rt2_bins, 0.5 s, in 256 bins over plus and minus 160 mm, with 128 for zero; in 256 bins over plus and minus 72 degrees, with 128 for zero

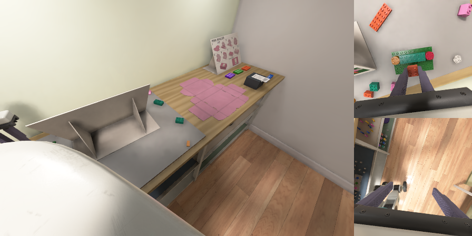R 330 -361 307, 0 0 -100, -16 -99 0, 128. L 60 785 82, 0 0 -100, -84 54 0, 30. Base. Head 30 46. Camera 140 40 564, 60 35 -72, 50 -87 0

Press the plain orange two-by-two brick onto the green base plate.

0 128 128 128 128 128 128 0 127 128 127 128 128 128 254 128 128 128 128 128
